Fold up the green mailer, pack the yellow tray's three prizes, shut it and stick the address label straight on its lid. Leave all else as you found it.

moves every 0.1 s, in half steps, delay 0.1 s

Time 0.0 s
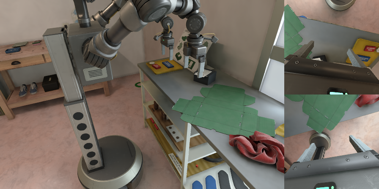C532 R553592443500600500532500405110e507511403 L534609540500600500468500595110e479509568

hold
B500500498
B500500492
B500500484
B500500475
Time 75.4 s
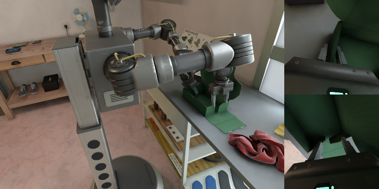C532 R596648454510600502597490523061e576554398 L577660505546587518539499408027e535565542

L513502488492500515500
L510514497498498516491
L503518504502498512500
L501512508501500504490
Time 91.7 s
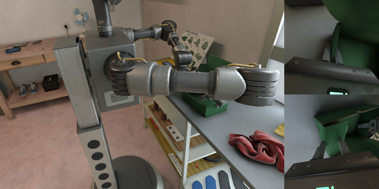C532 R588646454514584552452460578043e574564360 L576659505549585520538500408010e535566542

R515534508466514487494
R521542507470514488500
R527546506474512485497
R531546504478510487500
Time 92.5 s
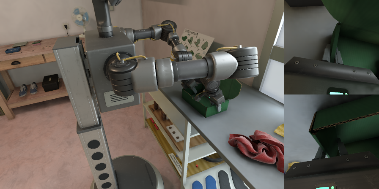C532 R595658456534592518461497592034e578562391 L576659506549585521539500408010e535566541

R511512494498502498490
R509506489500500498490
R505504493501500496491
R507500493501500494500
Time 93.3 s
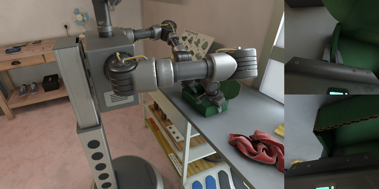C532 R597660453539591516462500592008e578563391 L576659505551584521539500408010e535566541

R506492503506500485500
hold
R505498503
hold
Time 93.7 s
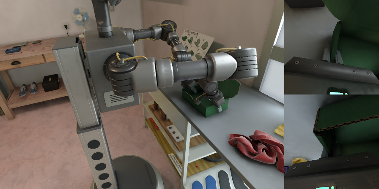C532 R597658453543588517462501593008e578563391 L576659505551583521538500408010e535566541

hold
R505500503505500493505
hold
hold
hold
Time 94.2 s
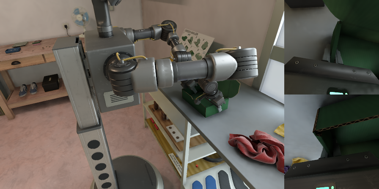C532 R597658453544588518462500593013e578563391 L576659505551584521538500408010e535566541

hold
R504502499
hold
hold
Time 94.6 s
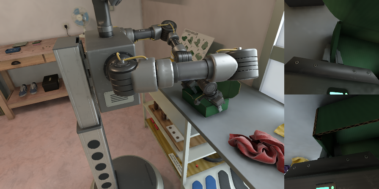C532 R597658454546587519462500593013e578563390 L576659505550585520538499408010e535566541

R504502499500500500496
hold
hold
hold
R502502502
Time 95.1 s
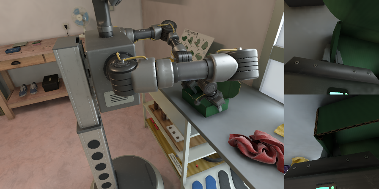C532 R597658453546587519462500593010e578563390 L576659505550585520538499408010e535566541

hold
hold
R502506502501500496500e499498504
R502508502503500492500
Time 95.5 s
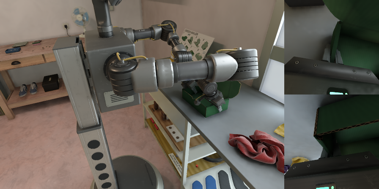C532 R597658453546587519462500593009e578563390 L576659505549585520539499408010e535566541

R502510502505500489500
R502512502505500489500
R502520502
R502528502503500494500
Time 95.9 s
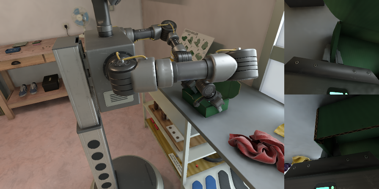C532 R597658453551584521462500593009e578564390 L576659505550584520538500408010e535566541

R500534502
R500538502
hold
hold
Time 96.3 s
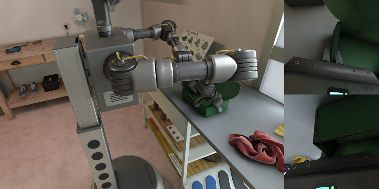C532 R598659453550584520463500593010e578565390 L576659505549585520539499408010e535566541

hold
R500532500
hold
hold
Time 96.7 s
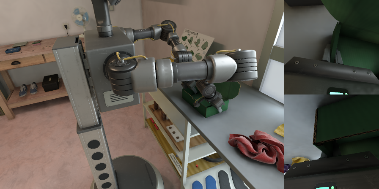C532 R598659453550584520463500593009e578565390 L576659505549585520539499408010e535566541

R500522500501500494500 L504510501503500492500
R500514500501500496520 L504508501503500494520
R504506501502500498500 L504504501503500494500
R505502503 L504502501501500494500
